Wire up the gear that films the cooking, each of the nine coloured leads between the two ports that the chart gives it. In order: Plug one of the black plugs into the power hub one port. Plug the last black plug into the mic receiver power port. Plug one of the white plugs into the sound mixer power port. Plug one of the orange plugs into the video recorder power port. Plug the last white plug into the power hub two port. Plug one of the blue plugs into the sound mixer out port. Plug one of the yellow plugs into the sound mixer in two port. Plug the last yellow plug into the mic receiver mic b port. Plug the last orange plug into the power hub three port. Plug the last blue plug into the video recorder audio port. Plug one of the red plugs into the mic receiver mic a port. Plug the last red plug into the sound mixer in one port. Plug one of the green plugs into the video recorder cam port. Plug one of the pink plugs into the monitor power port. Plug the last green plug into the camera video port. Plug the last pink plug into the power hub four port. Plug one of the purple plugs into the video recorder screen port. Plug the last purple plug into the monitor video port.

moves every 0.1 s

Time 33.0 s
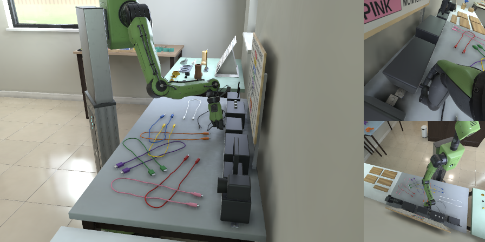C524 R553657583530593523486528405000t517535606i519555608m506546563r490543555e473598569

hold
R502500501
R500500501500499500500t503513494i503485489
R500500501t501505498i501494497
R500500501t500499500i500501500
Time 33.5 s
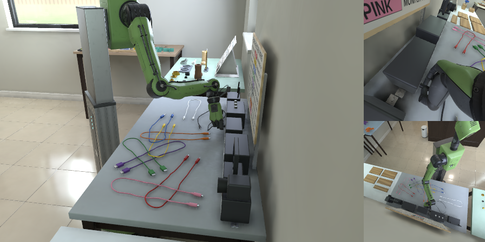C524 R552657583530593523486528405000t518535606i519555608m506546563r490543555e473598569

Rt499498500i499502500
Rt499496500i499503500
Rt500496500i500504500
Rt500493500i499509499m500499505r500498504
Rt500497500m500499506r500497506
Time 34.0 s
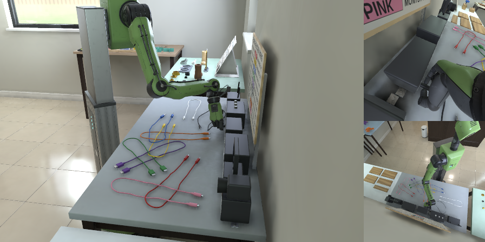C524 R553657583530593523487528405009t517530606i518562608m506545564r490543556e473598569

Ri499504500m500500506r500497507
Rm500500506r500499506
R499499499m500499505r500500505
R496493498499500500500m500499504
R491485496498500499500
